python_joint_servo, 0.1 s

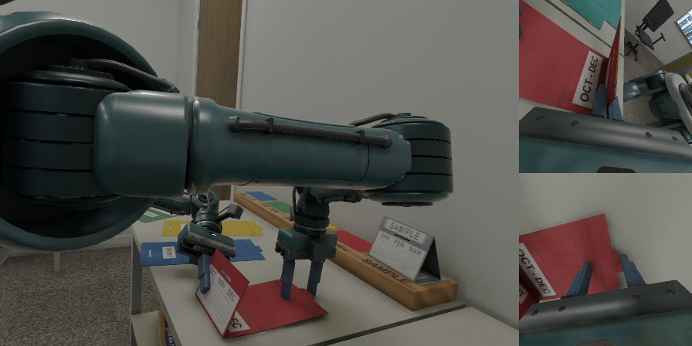R joints 89 39 -105 88 -85 75 -16, 495 -196 18, -6 5 -100, 89 -44 -8, 50. L joints 66 18 -88 79 -49 67 -61, 360 -81 34, -58 -66 -49, -82 42 40, 1. Torso joints 341. Base. Camera -84 -506 340, 80 59 -15, 60 -80 7
right.servo_j([1.554, 0.682, -1.835, 1.528, -1.489, 1.303, -0.282])
right.gripper.move(0.050)
left.servo_j([1.145, 0.316, -1.531, 1.371, -0.864, 1.175, -1.066])
left.gripper.move(0.001)
torso.move(0.341)
base.move(0.000, 0.000, 0.000)

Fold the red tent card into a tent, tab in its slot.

right.servo_j([1.569, 0.699, -1.857, 1.627, -1.565, 1.274, -0.184])
left.servo_j([1.144, 0.315, -1.529, 1.369, -0.863, 1.172, -1.067])
left.gripper.move(0.000)
